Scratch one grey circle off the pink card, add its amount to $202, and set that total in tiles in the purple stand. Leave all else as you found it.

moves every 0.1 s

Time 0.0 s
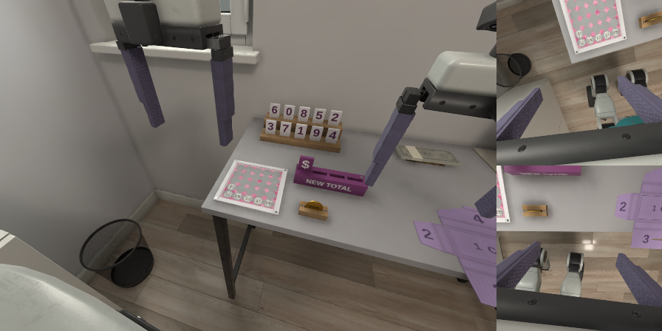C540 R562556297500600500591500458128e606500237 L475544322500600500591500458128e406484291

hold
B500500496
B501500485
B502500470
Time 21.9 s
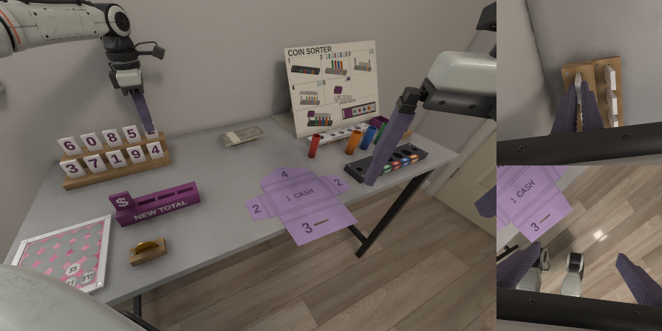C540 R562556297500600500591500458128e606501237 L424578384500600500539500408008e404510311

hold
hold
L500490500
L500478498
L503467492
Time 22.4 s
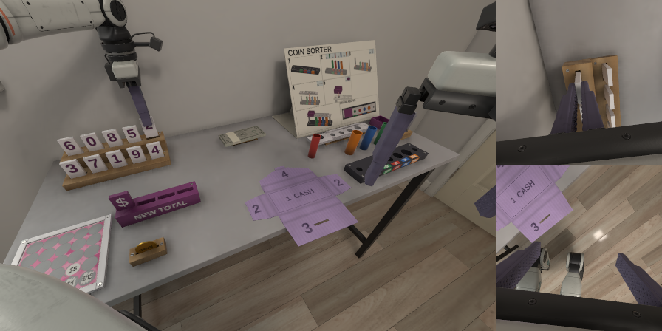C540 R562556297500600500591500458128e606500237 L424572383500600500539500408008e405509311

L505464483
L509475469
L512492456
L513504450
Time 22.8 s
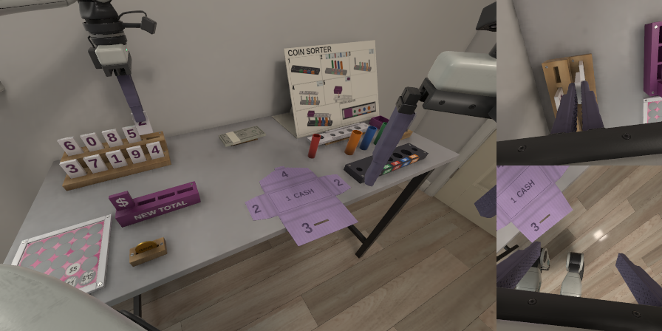C540 R562556297500600500591500458128e606501237 L428564368500600501539501408008e396504302

L514511449
L515513449
L515514449
L515514449
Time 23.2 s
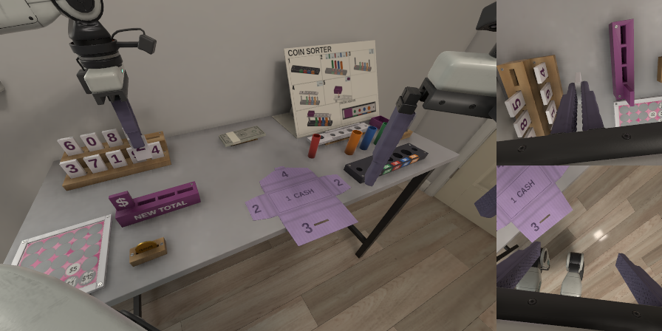C540 R562556297500600500591500458128e606501237 L434569346500600501539502408008e383511293

L514514449
L513513451
L513513456
L509516469
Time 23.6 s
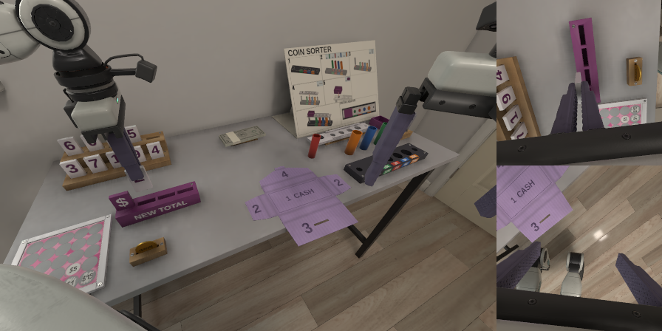C540 R562556297500600500591500458128e606501237 L440575326500600501539501408008e376520288

L504517484
L502511494
hold
hold
hold
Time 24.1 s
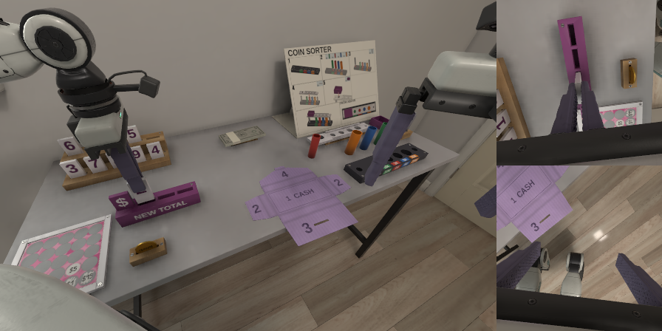C540 R562556297500600500591500458128e606500237 L441579323500600500539500408008e375524288

hold
L499501500
L499502500
L500504500
L500505499
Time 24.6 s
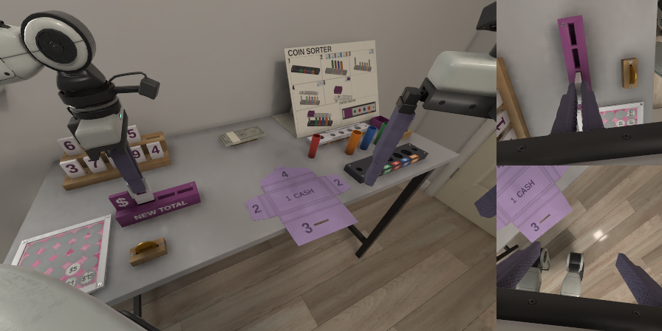C540 R562556297500600500591500458128e606500237 L440580323500600500539500408008e375525288

L500506499
L500506500
L500505500
L500505500
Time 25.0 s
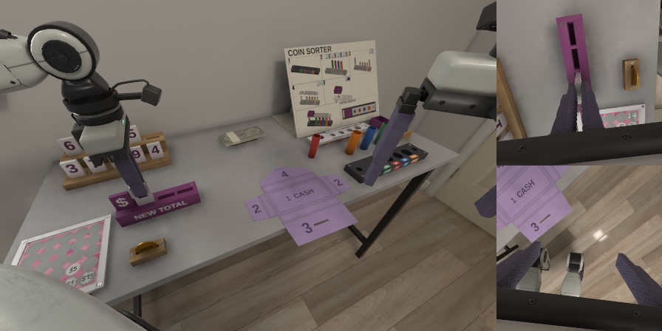C540 R562556297500600500591500458128e606500237 L440582323500600500539500408008e375526288

L500506500
L500506500
L500504500
L500502500500499500517
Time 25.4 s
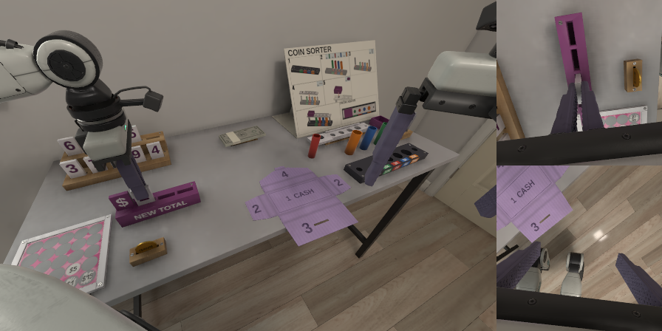C540 R562556297500600500591500458128e606501237 L440584323500600500539500408008e375528288

hold
L500500500500500500500
hold
hold
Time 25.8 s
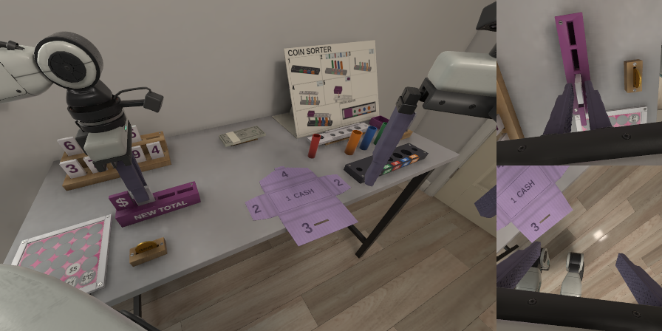C540 R562556297500600500591500458128e606501237 L440585323500600500540500408025e375528288

hold
hold
hold
hold
